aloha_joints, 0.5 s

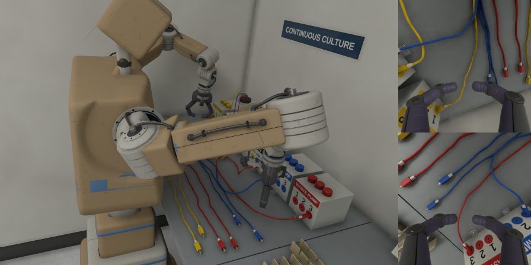R joints 120 32 -119 112 -62 13 116, 395 -222 77, 7 9 -99, 61 78 11, 24, tips 0 -20 130, 0 20 131. L joints 122 37 -129 98 -77 16 124, 402 380 77, -4 18 -98, -93 34 10, 25, tips 0 21 130, 0 -20 131. Torso joints 422. Base. Camera -58 -775 635, 34 82 -46, 94 -34 7
[2.126, 0.652, -2.244, 1.719, -1.351, 0.277, 2.159, 0.19, 0.000, 0.021, 0.130, 0.000, -0.020, 0.131, 2.097, 0.566, -2.085, 1.958, -1.088, 0.232, 2.031, 0.19, 0.000, -0.020, 0.130, 0.000, 0.020, 0.131, 0.422, 0.000, 0.000, 0.000]

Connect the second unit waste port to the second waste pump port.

[2.168, 0.759, -2.313, 1.834, -1.346, 0.222, 2.530, 0.19, 0.000, 0.021, 0.130, 0.000, -0.020, 0.131, 2.111, 0.675, -2.108, 2.098, -1.160, 0.186, 2.257, 0.20, 0.000, -0.021, 0.130, 0.000, 0.021, 0.131, 0.422, 0.000, 0.000, 0.000]
